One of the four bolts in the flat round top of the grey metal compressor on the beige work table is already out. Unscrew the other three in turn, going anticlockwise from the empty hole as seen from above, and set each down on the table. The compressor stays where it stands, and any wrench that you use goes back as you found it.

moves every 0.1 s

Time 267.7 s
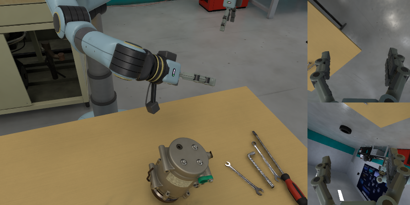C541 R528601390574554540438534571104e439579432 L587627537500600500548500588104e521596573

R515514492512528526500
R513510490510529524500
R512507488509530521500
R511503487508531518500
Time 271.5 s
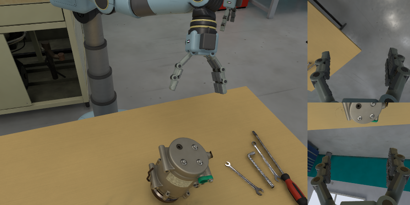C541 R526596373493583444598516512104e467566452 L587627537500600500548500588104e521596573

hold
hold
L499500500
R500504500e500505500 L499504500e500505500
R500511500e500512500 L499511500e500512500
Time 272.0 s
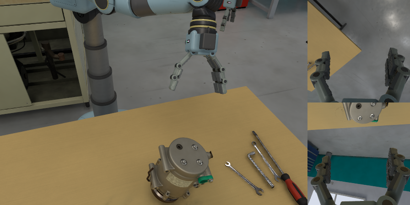C541 R526597373494583444598516512104e467566452 L587627537500600500548500588104e521596573

R499519501e500521500 L500519501e500519500
R500524500e500525500 L500524500e500523500
R500529500e500529500 L500529501e499526501
R499527500e500528500 L499527500e500526500
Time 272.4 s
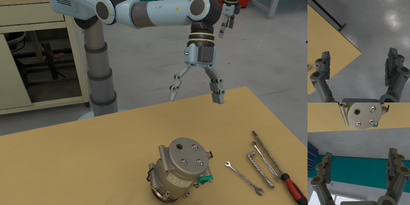C541 R526605373493583444598516512104e467575452 L587635537500600500548500588104e520605573

R499523500e500527500 L500524500e500524500
R499521501e501525500 L500521500e501523499
R499522501e501525500 L500523500e501523500
R500520501e501524500 L499523500e501523500
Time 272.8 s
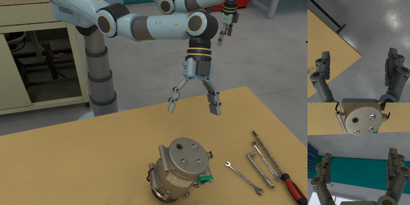C541 R526616373493583444598516512104e467586451 L587646537500600500548500588104e521615573

R500520500e501523500 L499524500500500501500e501523500
R500520500e501524499 L499524501e501523500
R499521500e501526499 L499526501501500501500e501524500
R500522500e501527499 L499527501e500525499
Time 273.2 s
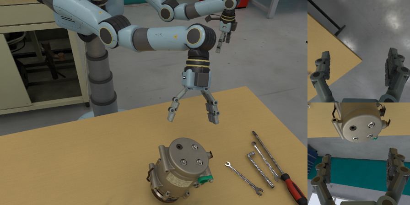C541 R526624373494583444598516512104e467596451 L587657537499600500548500588104e521624573

R499522500e501527499 L499527500e501525499
R499520500e501526499 L499525500500500501500e501524500
R499515500e502524499 L499520501e502522499
R499509501e502517499 L499513501e502517499
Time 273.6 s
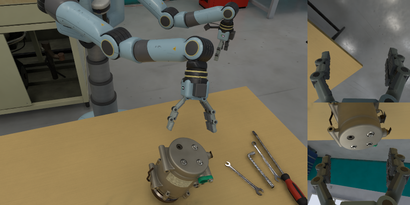C541 R526633373494583444598516512104e467607451 L587667537498600501548500588104e521634573

hold
R500498500
hold
hold
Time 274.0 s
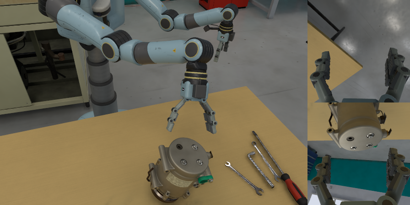C541 R526633373494583444598516512104e468608451 L587668537498600501548500588104e521636573

L500501500
R499500500499500500462
R500504496497500500500
R502509490494501500500
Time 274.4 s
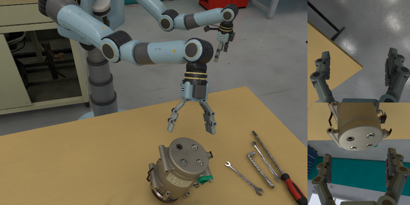C541 R526634373493582443598516512096e467609451 L587668537498600501548500588104e521636573

R503513485493502499500
R503512484492502499500
R503512484492502499500
R503512485492502499500
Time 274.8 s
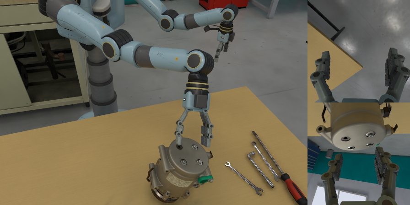C541 R527638367492577436598516508066e468607451 L587668537498600501548500588104e521636573

R501513490494501499500
R498514496
R496514500
R496511500
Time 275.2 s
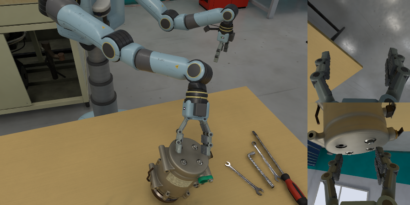C541 R527644364492572432599516505066e468608451 L587668537498600501548500588104e521636573

R496510501
R496511501
R496512501
hold
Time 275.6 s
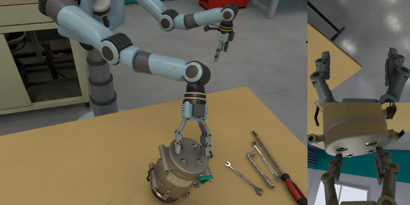C541 R527645364493571430599515506066e467611451 L587668538498600501548500588104e521636573

L500500499
hold
hold
R497512501503496501500
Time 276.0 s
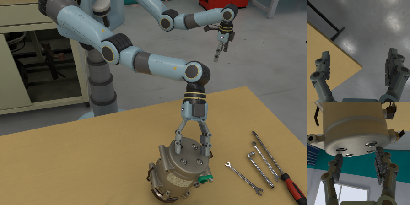C541 R527645364493571430599515506066e467612451 L587668538498600501548500588104e521636573

R497513502505492502500
R498513503506488502500
R498513504507486502500
R498513505508485503500
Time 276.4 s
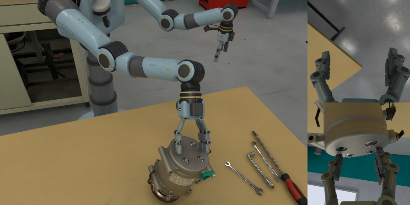C541 R527645366504575434596515523066e463619451 L587668538498600501548500588104e521636573

R498513505508484503500
R498514505508482503500 L500500498
R499514506509481504500
R499514506509480505500
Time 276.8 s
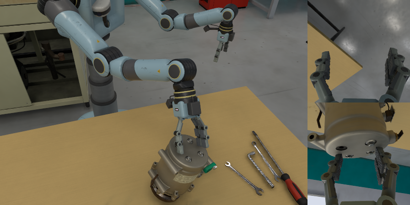C541 R528645369516581444587515548066e459623448 L587668538498600501548500588104e521636573

R499514507509479505500
R499514508509478505500
R499514508509477506500
R499514509509476507500
